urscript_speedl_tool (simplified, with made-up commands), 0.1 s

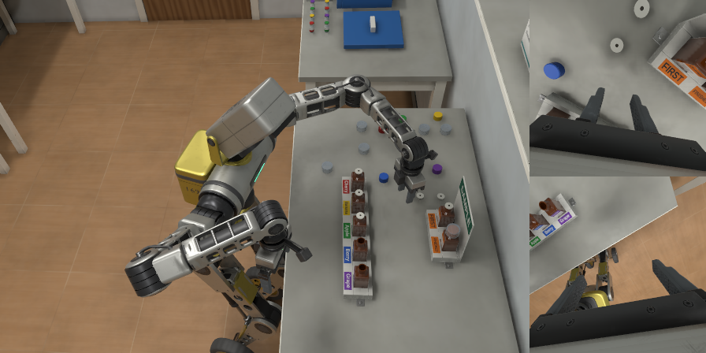R -58 1144 674, 0 100 0, -38 0 -93, 110. L 347 1388 1072, -1 100 0, 31 1 -95, 44. Base. Camera 1469, -6 76 64, 100 8 0

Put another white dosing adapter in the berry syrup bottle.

right: speedl(in_tool([0.000, 0.000, 0.000, 0.00, 0.00, 0.00]), a=5)
right: rq_move(0)
left: speedl(in_tool([0.197, -0.056, 0.074, 0.00, 0.00, 0.00]), a=5)
left: rq_move(154)
set_base([0.000, 0.000, 0.00])
